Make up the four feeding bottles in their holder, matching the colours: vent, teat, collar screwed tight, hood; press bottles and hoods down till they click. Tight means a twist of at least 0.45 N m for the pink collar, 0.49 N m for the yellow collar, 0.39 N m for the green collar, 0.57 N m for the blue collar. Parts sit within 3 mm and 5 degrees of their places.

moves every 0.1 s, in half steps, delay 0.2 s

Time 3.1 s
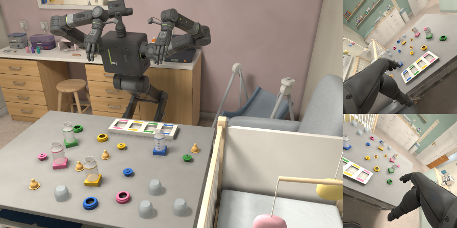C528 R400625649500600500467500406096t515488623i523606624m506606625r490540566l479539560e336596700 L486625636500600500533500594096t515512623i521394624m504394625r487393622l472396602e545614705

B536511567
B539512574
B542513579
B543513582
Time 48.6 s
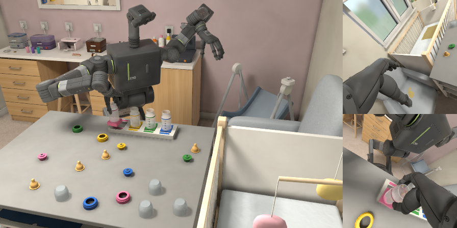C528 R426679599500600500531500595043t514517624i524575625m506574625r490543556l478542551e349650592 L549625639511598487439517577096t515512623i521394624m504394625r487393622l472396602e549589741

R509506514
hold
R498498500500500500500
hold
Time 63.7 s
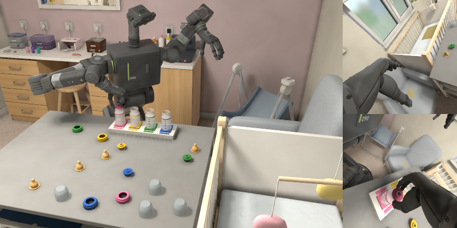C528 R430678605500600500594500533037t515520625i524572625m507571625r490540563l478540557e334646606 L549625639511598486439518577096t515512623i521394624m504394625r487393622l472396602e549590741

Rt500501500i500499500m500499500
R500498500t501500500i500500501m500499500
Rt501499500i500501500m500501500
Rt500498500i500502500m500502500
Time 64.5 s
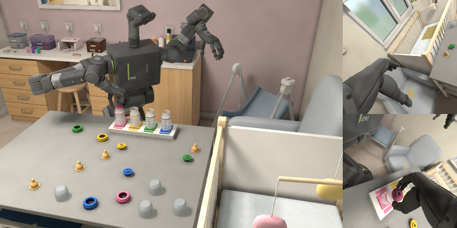C528 R430678605500600500594500533041t515518624i524574626m507573626r490540563l478540557e334646606 L549625639511598486439518577096t515512623i521394624m504394625r487393622l472396602e549590741

R507478468500506500500t500491500r500500502l500500502
R512472444500510500500
R519480415500516500500r500500501
R524494391500520502500l501499501
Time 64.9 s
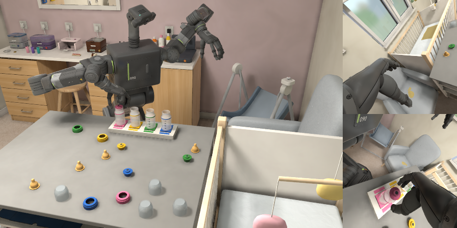C528 R431676602500600500595500532063t515508624i524585626m507586626r490540565l478540558e335647604 L549625639511598486439518577096t515512623i521394624m504394625r487393622l472396602e549590741

R527514379500522502500e540510464
R529528375498522500500e541510466
R527536375498522500500
R527540375498522500500
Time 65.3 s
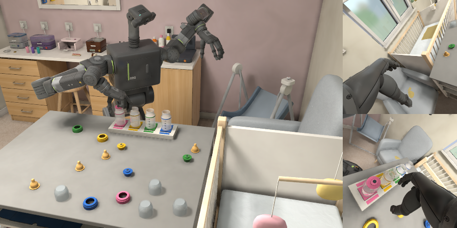C528 R435674582500600501598500519066t515506624i524587625m507587626r490540566l479539560e343648597 L549625639511598486439518577096t515512623i521394624m504394625r487393622l472396602e549590741

R527540375498522500500
R527540375498522500500
R527540375498522500500e567512465
R529540375498524500500e573508465
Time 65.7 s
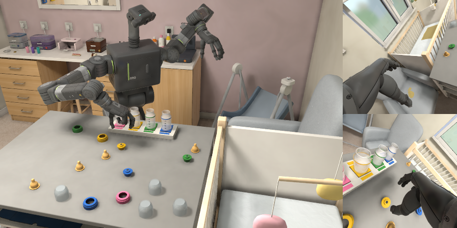C528 R441682556500600501600500504066t515506624i524587625m507587626r490540566l479539560e353652590 L549625638511598486439518577096t515512623i521394624m504394625r487393622l472396602e549590741

R527538375496524500500e581504465
R527538377498522500500
R525534385496520500500
R522528403496518500500
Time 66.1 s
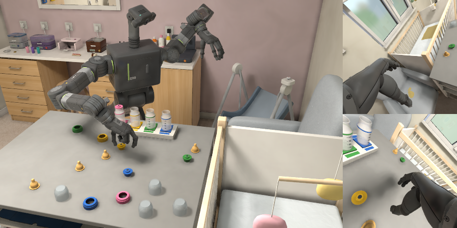C528 R447691530500600501599500488066t515506624i524587625m507587626r490540566l479539560e368654583 L549626638511598487439517577096t515512623i521394624m504394625r487393622l472396602e549590741

R515518433496514500500
R508508460498508500500
R503502482
hold
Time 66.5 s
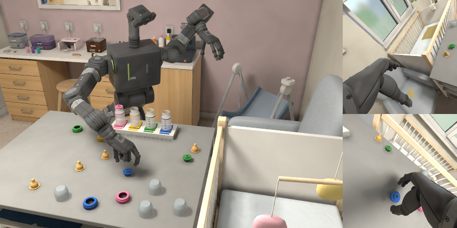C528 R451697511500600501597500476066t515506624i524587625m507587626r490540566l479539560e387654578 L549626638511598487439517577096t515512623i521394624m504394625r487393622l472396602e549590741

hold
hold
hold
hold
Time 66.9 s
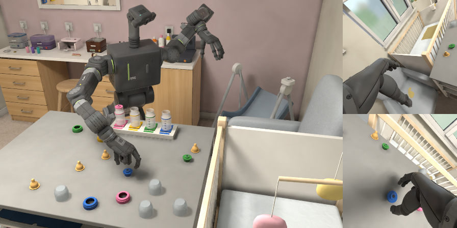C528 R452697508500600500597500475066t515506624i524587625m507587626r490540566l479539560e390654578 L549626638511598487439517577096t515512623i521394624m504394625r487393622l472396602e549590741

hold
R498498504
hold
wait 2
R500508502t500503500i500497500m500497500
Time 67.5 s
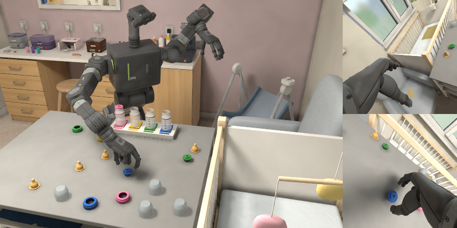C528 R451697508500600500597500475066t515506624i524587625m507587626r490540566l479539560e389654578 L549626638511598487439517577096t515512623i521394624m504394625r487393622l472396602e549590741

R498518502t500505500i500495500m500495500
R498530502t500505500i500495500m500495500
R498534500t500505500i500495500m500495500
R500532502t500504500i500495500m500495500
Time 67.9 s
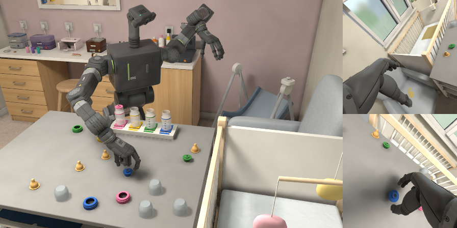C528 R451700508500600500597500475059t515509624i524583625m507584626r490540566l479539560e390655578 L549626638511598487439517577096t515512623i521394624m504394625r487393622l472396602e549590741

R500522502t500504500i500495500m500494500
R500510502t500504500i500495500m500494500
R498504502t500504500i500495500m500494500
R498500502t500504500i500495500m500494500
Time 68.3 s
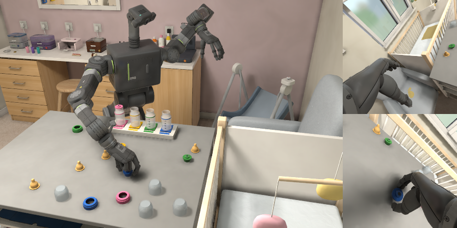C528 R451706508500600500597500475048t515514624i524577625m507577626r490540566l479539560e390658579 L549626638511598487439517577096t515512623i521394624m504394625r487393622l472396602e549590741

Rt500504500i500495500m500494500
Rt499504500i500495500m500494500
Rt499500500i500495500m500499499
Ri500497500
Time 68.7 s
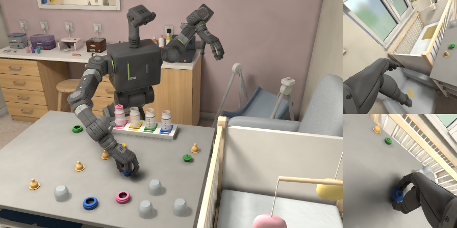C528 R451707508500600500597500475038t516518625i524571625m507571626r490540566l479539560e390659579 L549626638511598487439517577096t515512623i521394624m504394625r487393622l472396602e549590741

Rt500504500i500499500m500497499r500500499l500500499
Rt501506499r500500498l500500498
hold
R500494502t501504499r500501498l500500498
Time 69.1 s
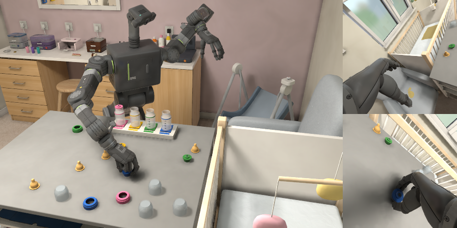C528 R451707508500600500597500475037t515517625i524569626m507570625r490540565l479539559e390659579 L549626638511598487439517577096t515512623i521394624m504394625r487393622l472396602e549590741

R502490506
R504484512
R507478522
R515472533
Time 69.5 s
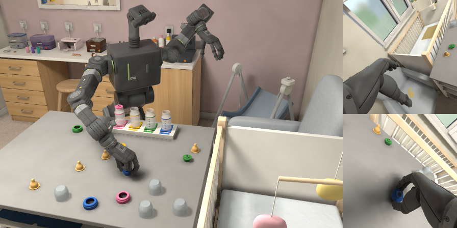C528 R452706509500600500597500475037t516518624i524570626m507570626r490541563l479539557e390658579 L549626638511598487439517577096t515512623i521394624m504394625r487393622l472396602e549590741

R520466543e466488503
R526462557
R531460567
R537458576
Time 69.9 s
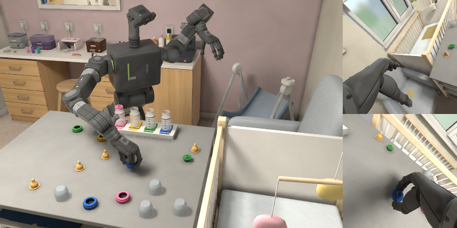C528 R455700516500600500597500475037t516518624i524570626m507570626r490541563l479539557e384657579 L549626638511598487439517577096t515512623i521394624m504394625r487393622l472396602e549590741

R537460576
R537460578
R537460580500498500500
R537460580
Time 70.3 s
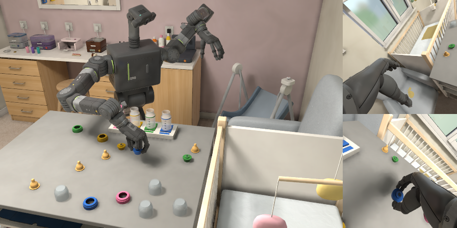C528 R462693531500600500597500475037t516518624i524570626m507570626r490541563l479539557e378655580 L549626638511598487439517577096t515512623i521394624m504394625r487393622l472396602e549590741

R537460580e500480498
R537460578e504478496
R539460578
R539462580
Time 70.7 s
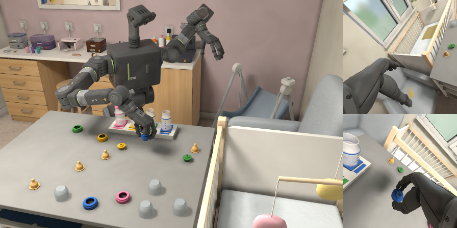C528 R470685547500600499597500475037t516518624i524570626m507570626r490541563l479539557e376653580 L549625638511598487439517577096t515512623i521394624m504394625r487393622l472396602e549590741

R539460580
R535462577
R537464580
R537466580
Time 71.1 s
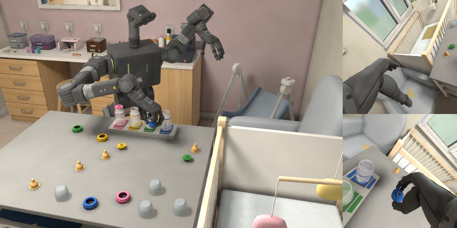C528 R478677562500600500597500475037t516518624i524570626m507570626r490541563l479539557e379649579 L549626638511598487439517577096t515512623i521394624m504394625r487393622l472396602e549590741

R535472577502498500500e536478493
R531482569
R530492561
R524500553
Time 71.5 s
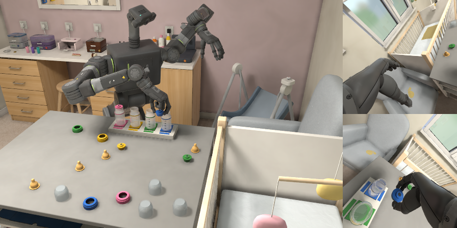C528 R486671578500600500597500476037t516518624i524570626m507570626r490541563l479539557e386645578 L549626638511598487439517577096t515512623i521394624m504394625r487393622l472396602e549590741

R518504545
R513506531
R507506520
R502504510
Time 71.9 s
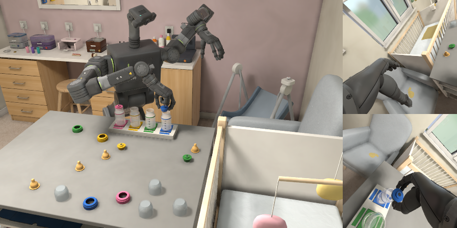C528 R491672588500600500597500476037t516518624i524570626m507570626r490541563l479539557e392644577 L549626639511598486439517577096t515512623i521394624m504394625r487393622l472396602e549590741

hold
hold
hold
hold
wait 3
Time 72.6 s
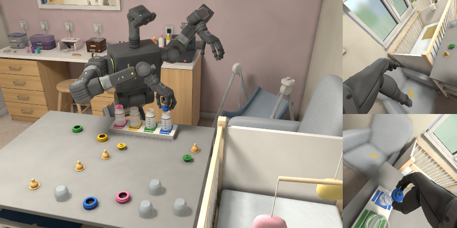C528 R492673590500600500597500476037t516518624i524570626m507570626r490541563l479539557e394644577 L549626639511598487439517577096t515512623i521394624m504394625r487393622l472396602e549590741

hold
R498500500498500498500
R500502500
R500504500
R500504502
R498504502
R498504502
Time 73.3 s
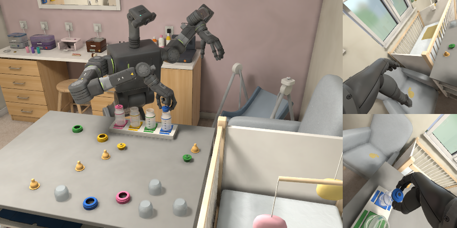C528 R492673590500600500597499476037t516518624i524570626m507570626r490541563l479539557e394645577 L549626639511598487439517577096t515512623i521394624m504394625r487393622l472396602e549590741

R498504500
R498504500
R498504500
R496506502
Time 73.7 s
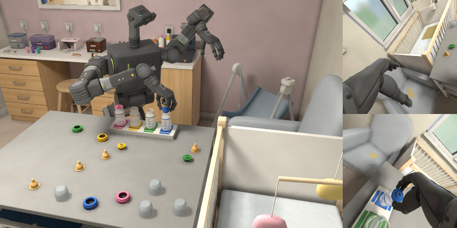C528 R492675590500600500597499476037t516518624i524570626m507570626r490541563l479539557e394646577 L549626639511598487439517577096t515512623i521394624m504394625r487393622l472396602e549590741

R496506502
R498506502
R498506500
R498506502
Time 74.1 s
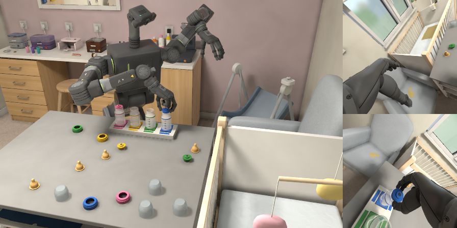C528 R492676590501600500597499476037t516518624i524570626m507569626r490541563l479539557e393646577 L549626639511598487439517577096t515512623i521394624m504394625r487393622l472396602e549590741

R498506500
R498504502
hold
hold
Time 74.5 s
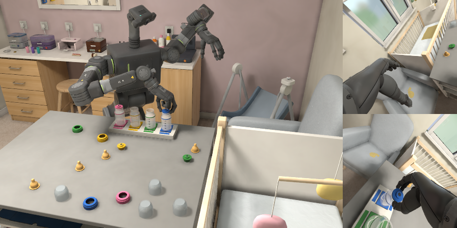C528 R492678590500600500597499476037t516518624i524570626m507569626r490541563l479539557e393647577 L549626639511598487439517577096t515512623i521394624m504394625r487393622l472396602e549590741

R498500500
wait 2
R498498500t500502500m500498500
Rt500500501i500499500m500499500
Rt500499500i500501500m500501500
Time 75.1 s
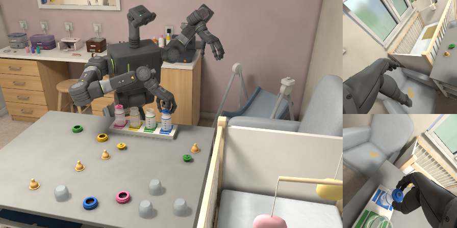C528 R492678590500600500597500476037t516518624i524570626m507569626r490541563l479539557e393647577 L549626639511598486439517577096t515512623i521394624m504394625r487393622l472396602e549590741

Rt500499500i500502500m500502500
Rt500498500i500503500m500503500
R498496502t500497500i500504500m500503500
R498490502t500492500i500511500m500511500r500500501l500500501
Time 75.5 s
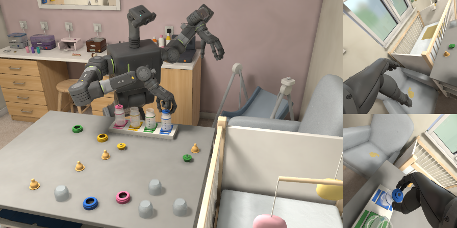C528 R492678590500600500597500476040t516516624i524571626m507571626r490541563l479539557e393647577 L549626639511598487439517577096t515512623i521394624m504394625r487393622l472396602e549590741

R498482500t500488500i500515500m500515500r500500502l500500502
R498466496t500491500
R500452492t500497499
R509456472500502500500m499502499r500499501l500500501
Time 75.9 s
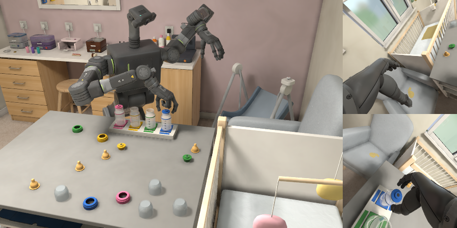C528 R492676590500600500597499476062t516507625i524584626m507584626r490541564l479539558e393647577 L549626639511598487439517577096t515512623i521394624m504394625r487393622l472396602e549590741

R518474453500504500500t500501500e516482501
R529508427500506500500e520498501
R534534411500506500500
R538554401500506500500
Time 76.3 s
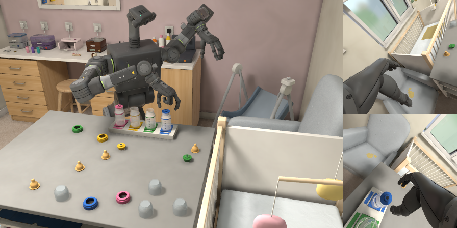C528 R495669583500600500597500475067t515506624i524587626m506587625r490540566l478539559e396643577 L549626639511598486439517577096t515512623i521394624m504394625r487393622l472396602e549590741

R538556399498506500500
R538558397498508498500
R538558399498508498500
R538556399498508498500
